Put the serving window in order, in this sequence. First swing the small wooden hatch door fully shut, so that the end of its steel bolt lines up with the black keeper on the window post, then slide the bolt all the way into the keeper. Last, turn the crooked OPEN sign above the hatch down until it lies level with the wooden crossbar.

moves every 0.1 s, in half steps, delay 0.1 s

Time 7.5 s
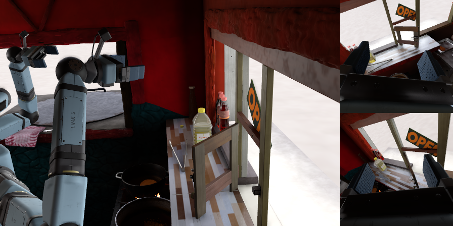C518 R470533476578507563560520423094e435607383 L366537596596507474473540412094e299620654

hold
R503510506500504502500
R508526517498508504494
R515548530497514508500
R520566540495522512489
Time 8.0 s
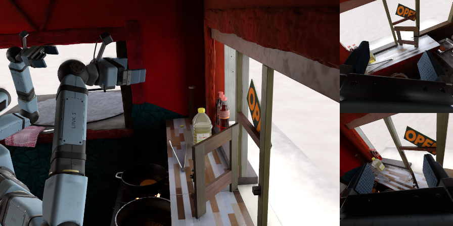C518 R472537479580509559556520420094e435606383 L366537596596507474473540412094e299620654

R524578548495526514500
R523584550495528514495
R523586550495528514500
R525586553495528514496e486416523
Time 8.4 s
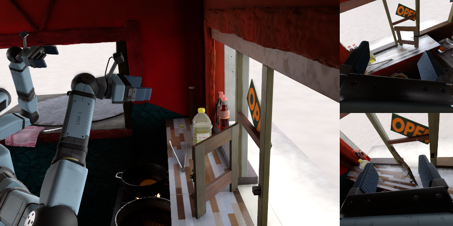C518 R477555489589520541537522410078e433598383 L366537596596507474473540412094e299620654

R525586553495530516500e491406537
R525586553495530514495
R523586552495528514500
R523586552495528514495
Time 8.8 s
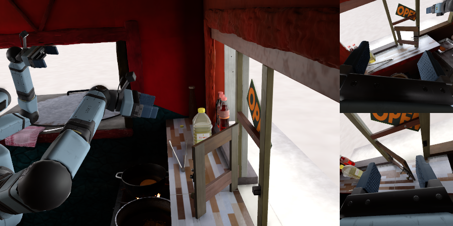C518 R483574501593531519513521403069e430577392 L366537596596507474473540412094e299620654

R523586550495530512500
R523586550495530512495
R523586552495530512500e530452615
R523586552495530512496e535468620
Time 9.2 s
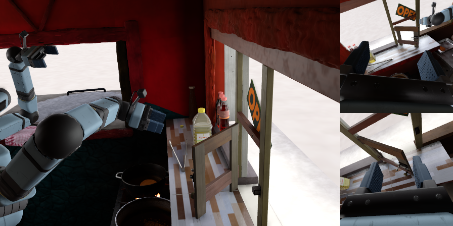C518 R488593512592539496488517402059e433559413 L366537596596507474473540412094e299620654

R523586552495530512500e548496615
R521584550495530510495e552518611
R522586548495530510500e554536607
R524586548495530510495e551544605
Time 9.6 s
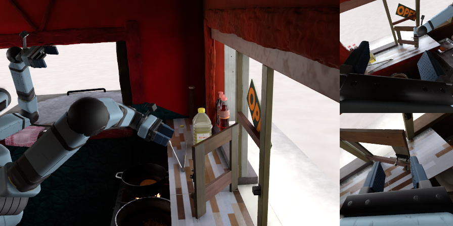C518 R493613524585546473464512408050e443557439 L366537596596507474473540412094e299620654

R526586549495530510500e538540606
R524586546493530507496e526538607
R527580533493528507500
R533570513495526506500
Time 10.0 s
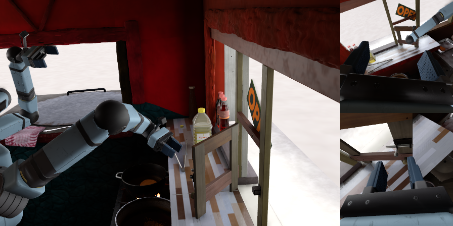C518 R499632534572549451442504419041e453567464 L366537596596507474473540412094e299620654

R531552495498520504500
R524530482498512504500
R514512483498506502500
R505502492
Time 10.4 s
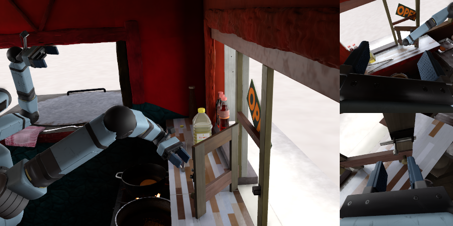C518 R505642533563550441431500427041e456574473 L366537596596507474473540412094e299620654

R500498500500500500500
hold
R500500500500500500495
R509506493
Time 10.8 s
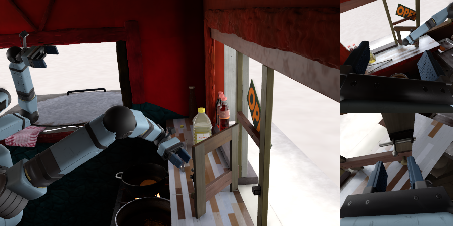C518 R505642533563550440431500428041e456574473 L366537596596507474473540412094e299620654

R520514484500500500489
R528520477
R533524473500500500496
R530522475
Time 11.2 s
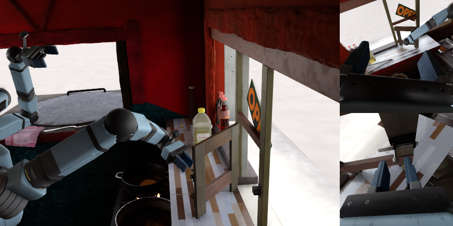C518 R510645529563550440431500428026e457576471 L366537596596507474473540412094e299620654

R522518480
R513510487
R505504494
hold
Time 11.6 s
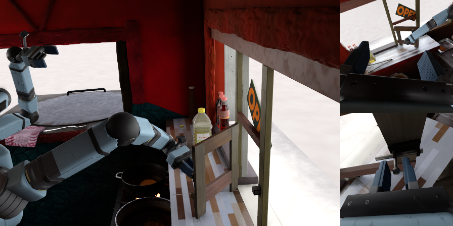C518 R514649525563550440431500428026e458578469 L366537596596507474473540412094e299620654

R500500500500500500474
hold
hold
hold
hold
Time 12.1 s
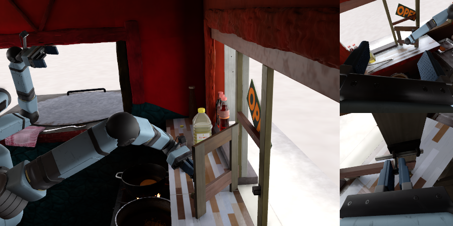C518 R514649525563550440431500428012e458578469 L366537596596507474473540412094e299620654

hold
R509498491500494500500
R518498480500486500500
R529498469500480500500
R540498463500476500500e504504440
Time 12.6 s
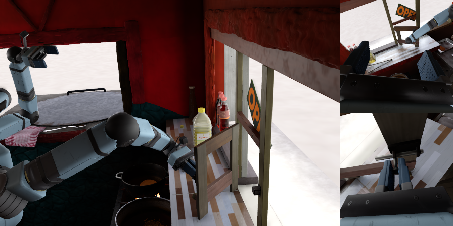C518 R517649522566550444435500424012e459578465 L366537596596507474473540412094e299620654

R550498458502472500500e505510428
R560498455500468500500
R568498456500466500500
R572498460500464500500
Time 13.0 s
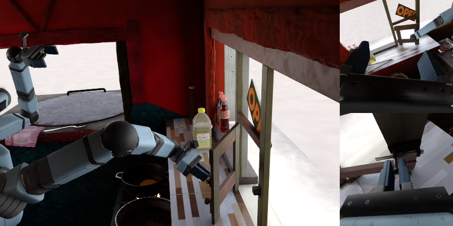C518 R528649513577550460454500411012e459579450 L366537596596507474473540412094e299620654

R573498467500464498500
R573498473500466498500
R570500478500468500500
R564500484500472500500
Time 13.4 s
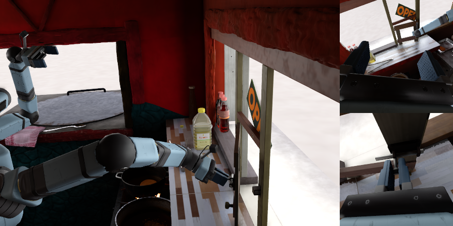C518 R544649506585550483480500402012e459583436 L366537596596507474473540412094e299620654

R551500489500476498500
R541500494500482498500
R526500496500490500500
R514500497500494500500
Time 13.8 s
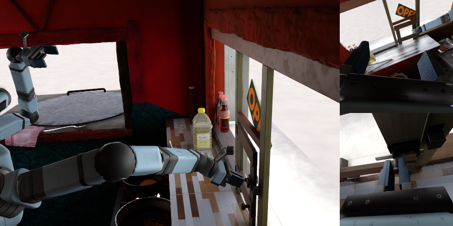C518 R556649503587550499499500400012e459587431 L366537596596507474473540412094e299620654

R508500499e501508494
R506500499500498500500
R506500499
R506500501
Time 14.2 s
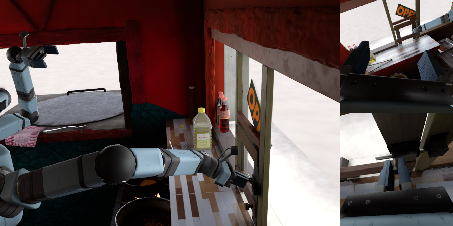C518 R558649503587550502503500400012e459588430 L366537596596507474473540412094e299620654

R506500501502498500500
hold
hold
R508500501
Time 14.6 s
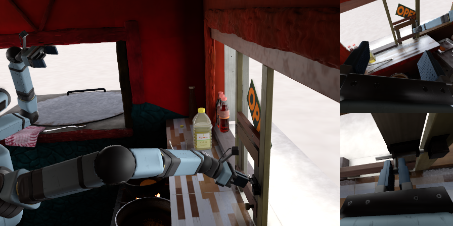C518 R559649503586550504504500400012e459588430 L366537596596507474473540412094e299620654

hold
hold
R507500491
R506500478
R507500472500500500500
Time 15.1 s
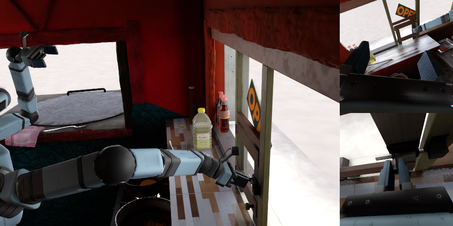C518 R559649502586550504504500400012e459588429 L366537596596507474473540412094e299620654

R507500472
R504500474
R504500480
R505500484
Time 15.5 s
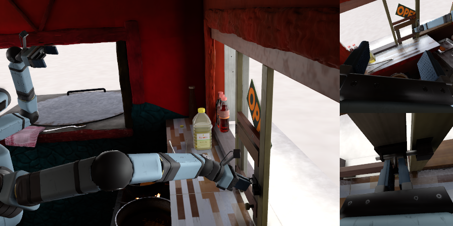C518 R559649496586550504505500400012e458590424 L366537596596507474473540412094e299620654

R505500488
hold
hold
hold
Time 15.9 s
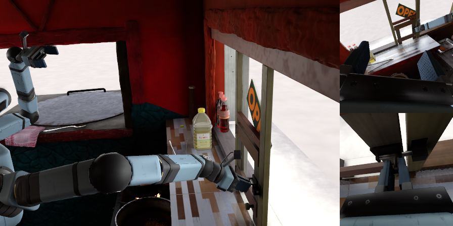C518 R559649495586550504505500400012e457590423 L366537597596507474473540412094e299620654

hold
R503500494500500500516
R500500498
R498500500
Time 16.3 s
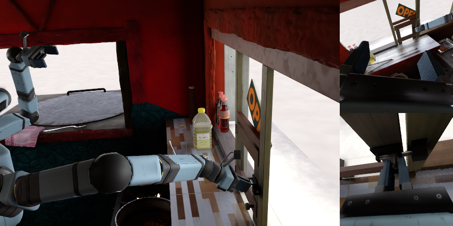C518 R559649495586550504505500400018e457590423 L366537597596507474473540412094e299620654

R494498501
R480488502
R466478501
R460460502500502498500
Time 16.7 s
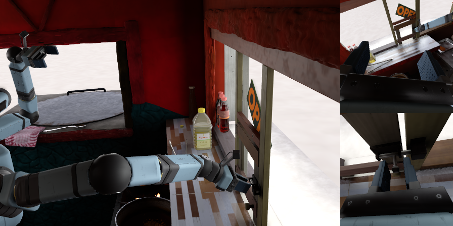C518 R558648495586550504505500400028e456590421 L366537596596507474473540412094e299620654

R463444507500502496495
R480426518501500492500e489482491
R499412528499500488492e493474509
R511406533499500488500e496464524
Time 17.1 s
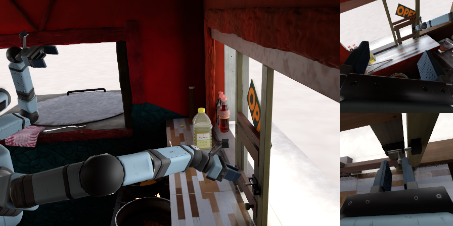C518 R550638496588548504504500400023e453587417 L366537596596507474473540413094e299620654

R513404533501500488496e495462528
R513402533501500486500e493462530
R511402531501500486496e495464534
R511404531501500486500e493464533
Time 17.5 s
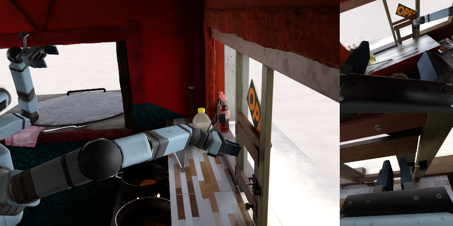C518 R553614504592538504504500400016e452578422 L366537596596507474473540412094e299620654

R513402533501500486497e493464535
R513402533499500488500e493466537
R511404533499500488500
R511404533501500486500
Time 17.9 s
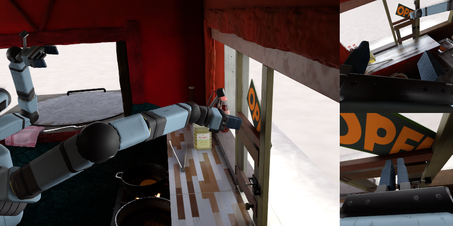C518 R555592511596529504504500400008e450570430 L366537596596507474473540412094e299620654

R513404531501502486492
R517408530501502486500
R523416528499500488500
R540436524499500492500
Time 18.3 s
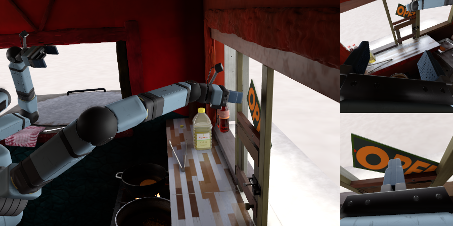C518 R559571518598519503503500400000e448563441 L366537596596507474473540412094e299620654

R555458517501500494500
R562482508
R560500502500500498500
R544510500
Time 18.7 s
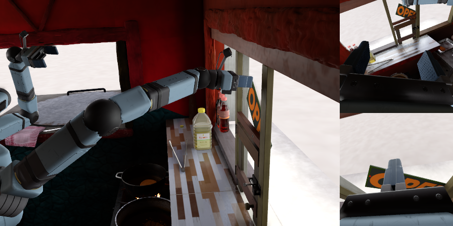C518 R569560522599515503504500400000e450564453 L366537596596507474473540412094e299620654

R526514500
R510510499
hold
hold
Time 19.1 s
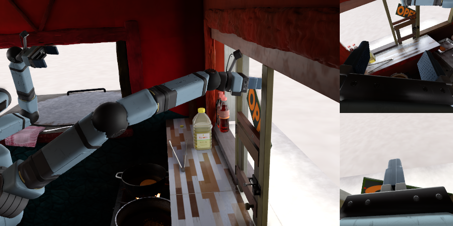C518 R576563523599514504504500400000e453567459 L366537596596507474473540412094e299620654

hold
hold
hold
R500512504
R499522510
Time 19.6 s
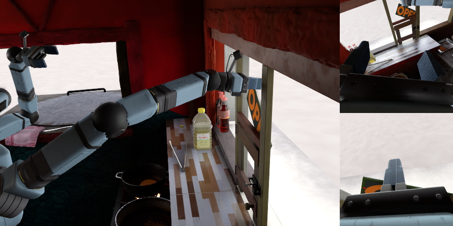C518 R576563523599514504504500400000e453567459 L366537596596507474473540412094e299620654

R500526522
R501526534500500502500
R500532540499500506500
R502534540499500508500
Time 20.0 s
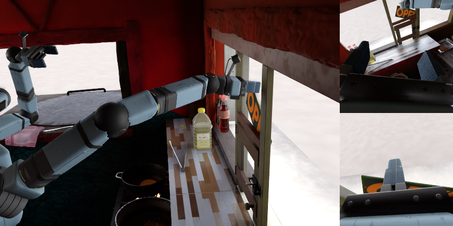C518 R576567527599514504504500400000e453568462 L366537596596507474473540412094e299620654

R501536536499500510500
R501538532499500512500
R501540530499500512500
R502540526499500514500
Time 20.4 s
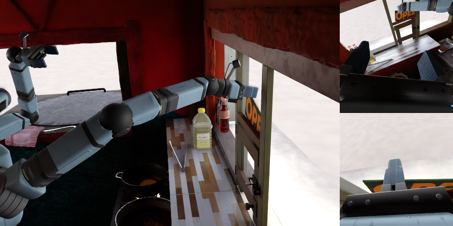C518 R576575536597522504504500400000e455571469 L366537596596507474473540412094e299620654

R502536520499500512500
R501526514499500508500
R501516508499500506500
R502510504500500504500
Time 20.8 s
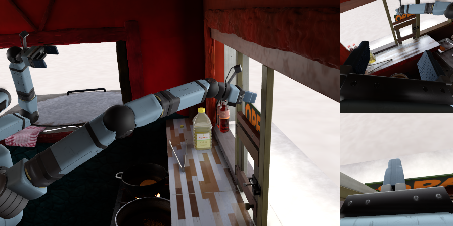C518 R576581541596529503503500400000e456574474 L366537596596507474473540412094e299620654

hold
hold
hold
R494494503
R486480503500500502510
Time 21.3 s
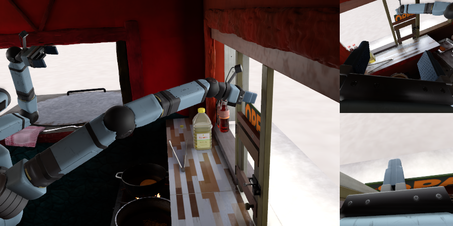C518 R576581541595530503503500400000e456575475 L366537596596507474473540412094e299620654

R462472500e493478465
R436472496500500500532e493474441
R420480493502500504500e488470435
R412492494501500510535e488474435
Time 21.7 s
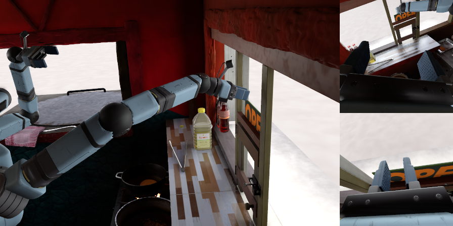C518 R566576541595531503503500400032e454570468 L366537596596507474473540412094e299620654

R410500498499500516500e489480443
R412504498498500520532
R420504499498500520500
R430502498500500518510
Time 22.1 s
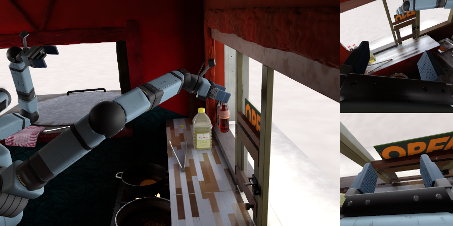C518 R548576540591541503504500400084e451565455 L366537596596507474473540412094e299620654

R450502497501500514500
R470502497499500508500
R486504501
R498504502500500502500
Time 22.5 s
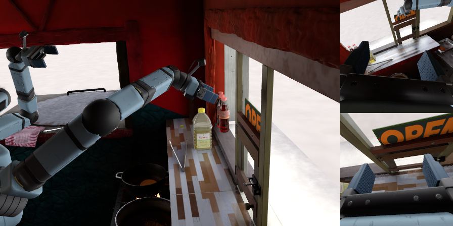C518 R536576540587549503504500400094e449562450 L366537596596507474473540413094e299620654

hold
hold
hold
hold
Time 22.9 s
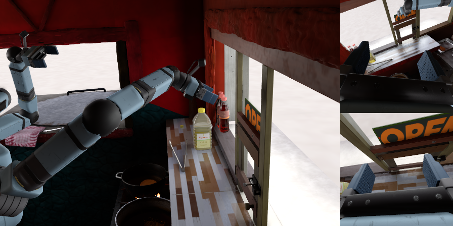C518 R536577540587550503504500400094e449562450 L366537596596507474473540412094e299620654

R500500500
hold
hold
hold
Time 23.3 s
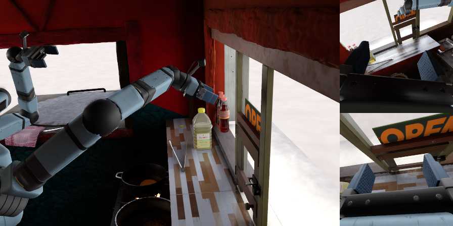C518 R536577540587550503504500400094e449562450 L366537596596507474473540412094e299620654

hold
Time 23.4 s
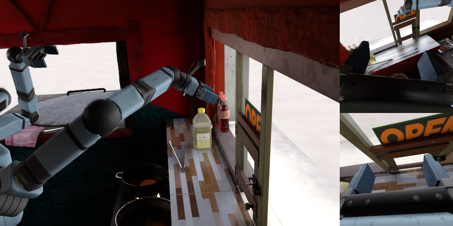C518 R536577540587550503504500400094e449562450 L366537596596507474473540412094e299620654

hold
hold
hold
hold
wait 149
done
